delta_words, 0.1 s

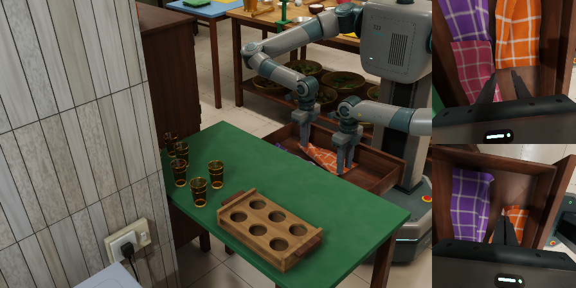R 311 968 1546, 0 100 0, 76 0 65, 3. L 427 969 1352, 0 100 0, 76 0 65, 42. Base. Camera 1648, -3 52 85, 100 7 0

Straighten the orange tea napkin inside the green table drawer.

R close 1 L left 16 away 17 tipaway 0 B500500500
